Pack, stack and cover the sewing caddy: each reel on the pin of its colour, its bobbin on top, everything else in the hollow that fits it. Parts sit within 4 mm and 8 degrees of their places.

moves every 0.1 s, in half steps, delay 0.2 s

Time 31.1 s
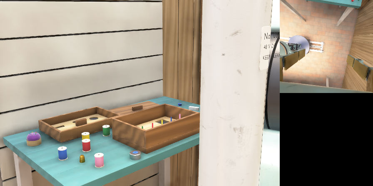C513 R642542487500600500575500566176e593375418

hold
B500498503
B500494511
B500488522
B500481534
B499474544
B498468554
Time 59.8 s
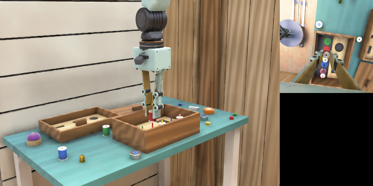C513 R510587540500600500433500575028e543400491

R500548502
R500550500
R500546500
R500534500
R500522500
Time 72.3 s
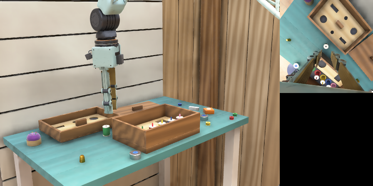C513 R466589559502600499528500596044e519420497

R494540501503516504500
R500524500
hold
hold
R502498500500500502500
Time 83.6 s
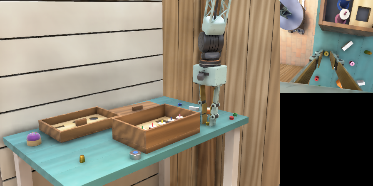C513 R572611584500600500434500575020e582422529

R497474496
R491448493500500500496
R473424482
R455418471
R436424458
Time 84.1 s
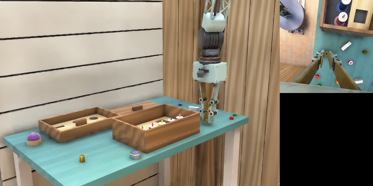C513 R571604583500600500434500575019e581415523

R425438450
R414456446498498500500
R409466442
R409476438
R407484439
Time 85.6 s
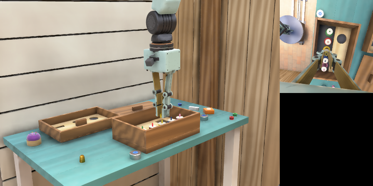C513 R520589549501600500433500574019e549402498

hold
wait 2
R500506502
R500512502
R500518502
R500518500
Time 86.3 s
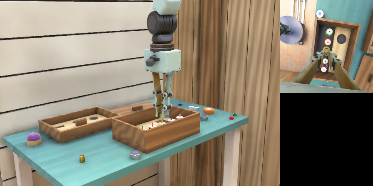C513 R520590549500600500433500574019e549402498

R500518500
R500516500
R500514500
R500510500
hold
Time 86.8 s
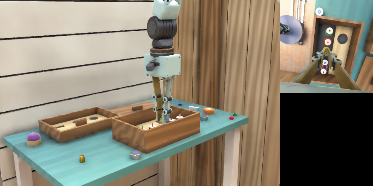C513 R520595549500600500433500574019e547406501

hold
R500502500500500500510
R500502500500500500508
hold
hold
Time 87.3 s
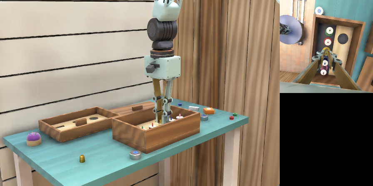C513 R520596549500600500433500574022e547406501

R500494500
R500476500
R502458502
R511454518
R523464541
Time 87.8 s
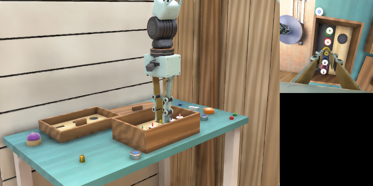C513 R520593549500600500433500574027e548405500

R538476569
R551486585
R557496596
R557502598
R557506598
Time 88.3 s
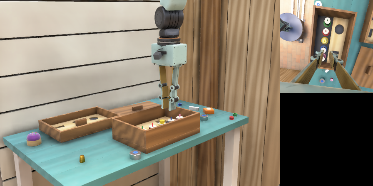C513 R530585566499600499433500574027e558404505

R559510598
R557514596
R557518596
R557522598
R556526594
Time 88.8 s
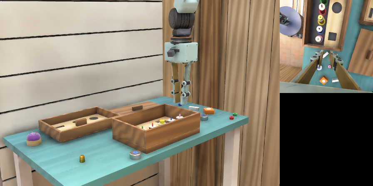C513 R545588591499600498433501574027e568414518

R548530583
R543532572
R529532552
R517530532
R506520513
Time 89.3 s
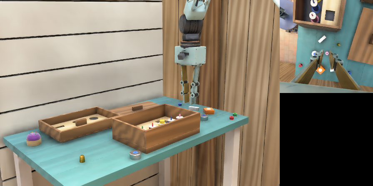C513 R557595611499600498433501574027e575427531

hold
hold
hold
hold
hold
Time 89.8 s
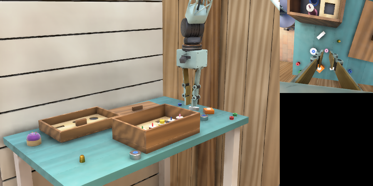C513 R557597613500600500433500574027e575428532

hold
R500500500500500500508
hold
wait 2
R498510500
R498528498
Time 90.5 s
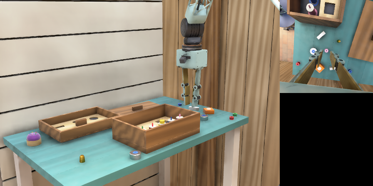C513 R557597613500600500433500574035e575428532

R498544498
R498552500
R500548500
R500542500
R500524500
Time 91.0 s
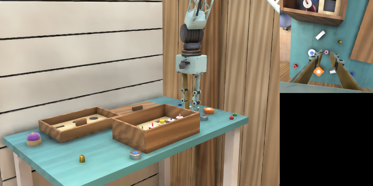C513 R557606613500600500433500574035e574435536

hold
hold
hold
hold
R500500500500502500481
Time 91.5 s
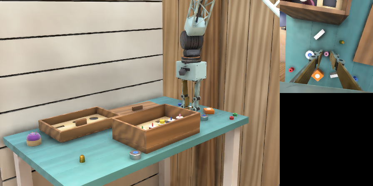C513 R557611613500600500433500574035e574437537

hold
R500500500500500500500
hold
hold
hold
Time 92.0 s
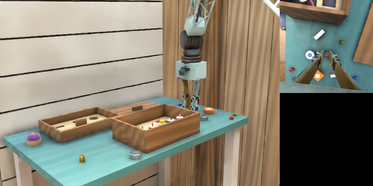C513 R557611613500600500433500575020e574437537

R499490496500500500496
R496468488
R489446471
R479434449
R472436430
R470442420
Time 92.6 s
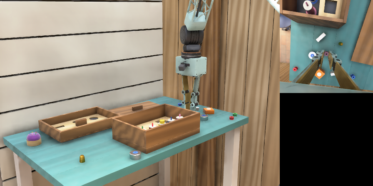C513 R555602607499600501434499575019e573427531

R467450414
R465456411
R464462409
R464470407
R467480410
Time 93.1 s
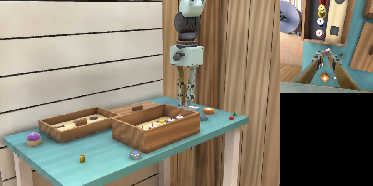C513 R546589585500600503434498575019e568410515

R470492418
R475506437
R485520460
R493522481
hold
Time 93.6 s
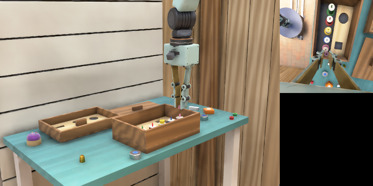C513 R540588567500600502434499575019e563404506

hold
hold
hold
hold
hold
hold
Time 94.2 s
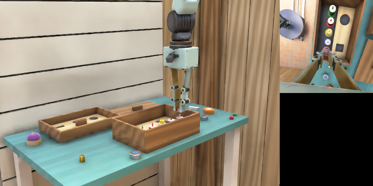C513 R539589566500600500433500575019e562405507

R500506500
R500512500
R500518500
R500518500
R500516500
R500516500
R500514500
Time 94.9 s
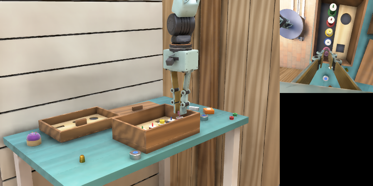C513 R539592566500600500433500575019e562407509

R500510500
R500504500
hold
hold
R500502500500500500516
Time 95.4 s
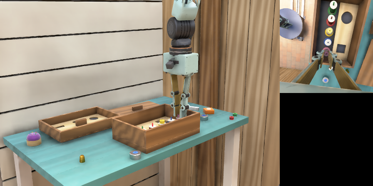C513 R539595566500600500433500575019e561408511

hold
hold
hold
hold
R500500500
hold
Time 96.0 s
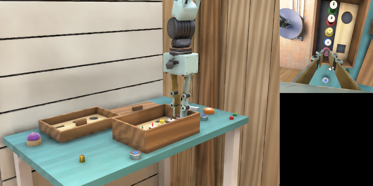C513 R539595566500600500433500575031e561408511

hold
R500488500
R500468500
R509454505
R527458516
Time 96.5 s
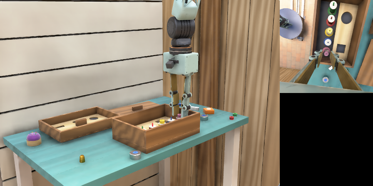C513 R539594566500600500433500575036e561408510

R554470530
R578482542
R594492551
R598500552
R598504552
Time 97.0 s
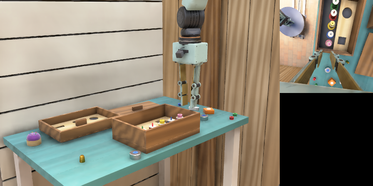C513 R554585574499600500433499575036e573403510

R598508552
R598512554
R598516552
R596518553
R596522551
